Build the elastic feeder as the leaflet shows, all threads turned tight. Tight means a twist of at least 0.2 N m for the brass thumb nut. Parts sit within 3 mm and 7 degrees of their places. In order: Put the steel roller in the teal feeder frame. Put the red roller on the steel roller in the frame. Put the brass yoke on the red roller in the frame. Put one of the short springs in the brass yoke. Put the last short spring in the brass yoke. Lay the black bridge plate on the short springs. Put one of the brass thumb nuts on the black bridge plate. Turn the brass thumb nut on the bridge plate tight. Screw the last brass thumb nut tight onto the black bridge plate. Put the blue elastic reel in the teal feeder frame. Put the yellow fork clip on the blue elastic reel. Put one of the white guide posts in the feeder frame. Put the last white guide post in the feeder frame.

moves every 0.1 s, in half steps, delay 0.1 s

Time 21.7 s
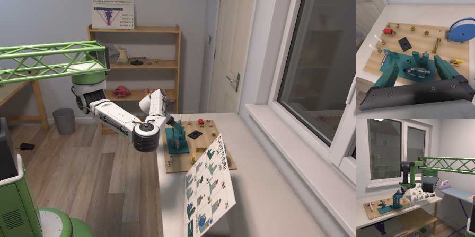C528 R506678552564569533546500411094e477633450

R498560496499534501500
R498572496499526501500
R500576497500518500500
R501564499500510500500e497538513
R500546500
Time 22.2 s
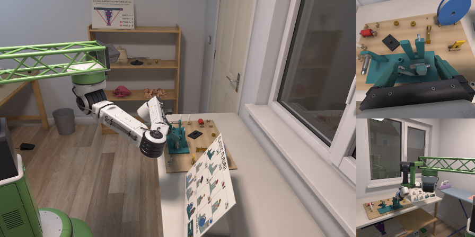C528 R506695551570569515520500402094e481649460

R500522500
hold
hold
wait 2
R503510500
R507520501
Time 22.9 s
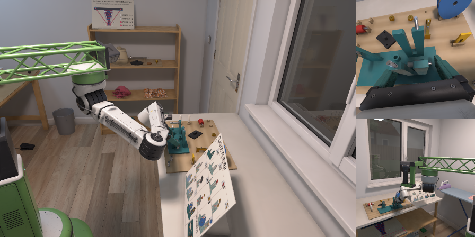C528 R506701551570570514519500402094e480651461

R507520501
R507514501
R507512501499500499500
R504512501
R504514501
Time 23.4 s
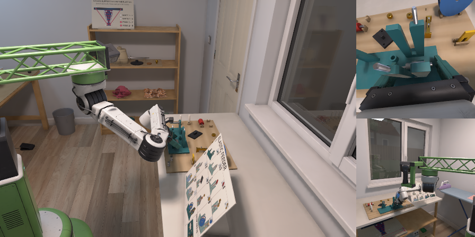C528 R508706551571569513519500402094e480653461

R504512501
R504506501
R501502501
hold
R499500499500500500485
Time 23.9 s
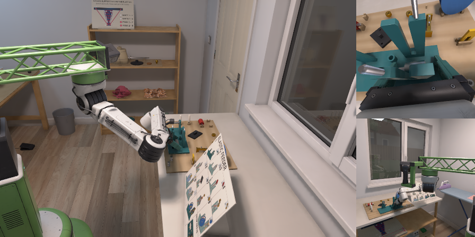C528 R509708551571569513519499402094e479654462

R499498499
hold
hold
hold
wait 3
R501486501
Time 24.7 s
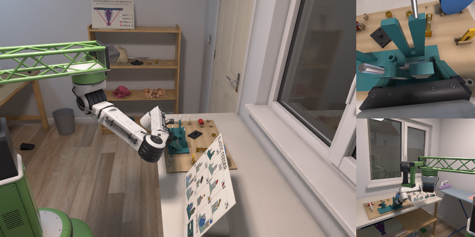C528 R509708551571569513519499402088e479654462

R501470501
R503456500
R503446500500502500500e513470503
R503432500500504500500e517462507
R504418501500506500500
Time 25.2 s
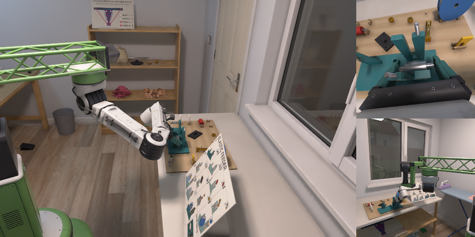C528 R510700551571570513518499402088e481650462

R506404500
R506398502500498500500
R504414504501484499500
R502436504501472499500
R502456504503464497500
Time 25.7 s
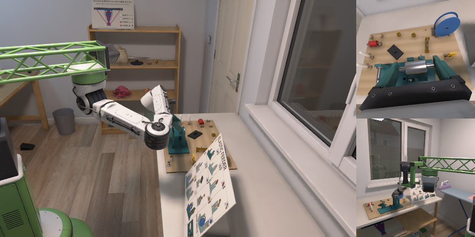C528 R511677552570570514521500402088e484638462

R500472506501462499500
R499486504501462499500e461480447
R499496504501462499500
R500500503501462499500
R500500503501462499500
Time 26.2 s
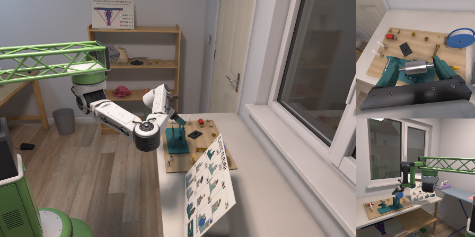C528 R511670553562569538552500415088e475632448

R497498503503462500500
R496498502503464500500
R497498503501464499500e476478476
R497500503501462499500
R497500500503462500500
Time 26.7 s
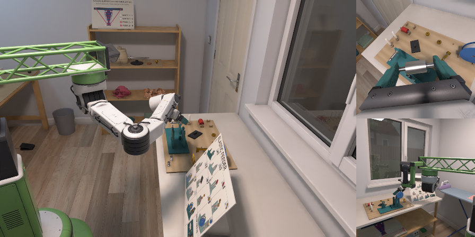C528 R510670554546568558578500438088e467628440

R497498500503462500500
R497498500501462499500
R497498500503462497500
R497498500503464497500
R494500500501462499500
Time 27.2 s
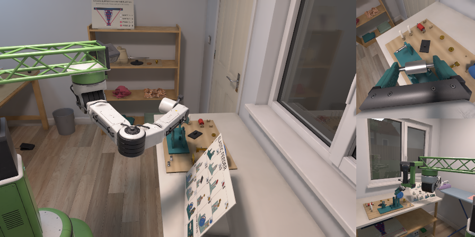C528 R510670554523566571595501468088e463631437

R494500500501462499500
R496502499501462499500
R496512499503466500500
R496526499503470500500
R497534500501480499500
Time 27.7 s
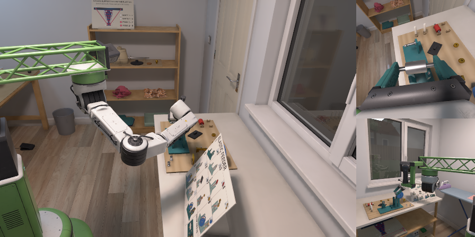C528 R509671554499565576600500501088e465643441

R499534501500490500500
R499522499500496500500
R499510499
R500504500
R500502500
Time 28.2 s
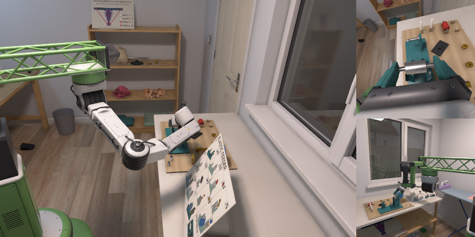C528 R508678554491564576599500512088e465649443

hold
hold
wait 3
R500508500500498500500
R501518499
R501520499503498500500
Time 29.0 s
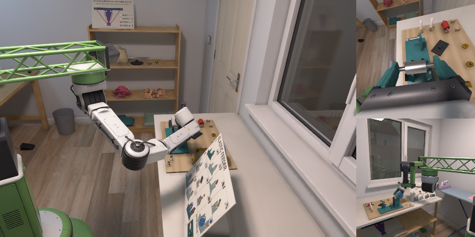C528 R508680554491565576599500512088e465650443

R500518497
R499526499500500500500
R500536500
R500544500
R500546500
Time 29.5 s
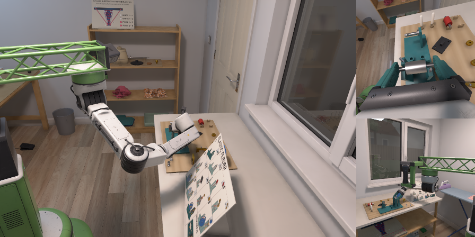C528 R508687554490564576599500513088e464655444

R499548499
R499548499
R500546500
R500542500
R501530499
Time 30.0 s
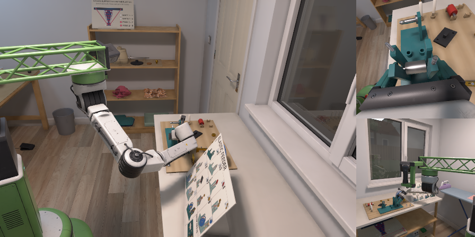C528 R508700554490564576599500513088e461662446

R501520499
hold
hold
R499502499500500500510
hold
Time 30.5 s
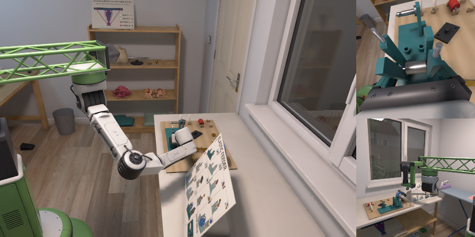C528 R508705554490564576599500513088e460665447

hold
R500500500
R500496500
R501480490
R503460479
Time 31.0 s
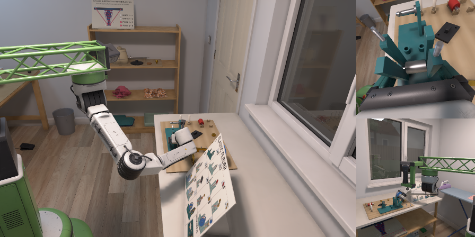C528 R508705554490564576599500513094e460665447

R504442474499502501500
R503432479496506502500
R505416486495514503500
R507404495493522505500
R512408513492528506500
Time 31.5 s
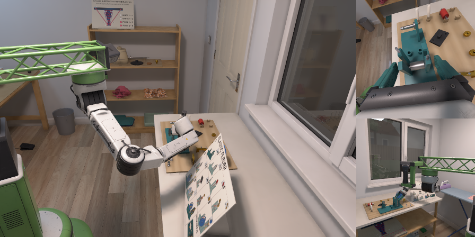C528 R510687549495566575600502505094e460655441

R519426533492532506500
R527452551491534508500
R534472562491536508500
R538490571491536508500
R541502574489536509500
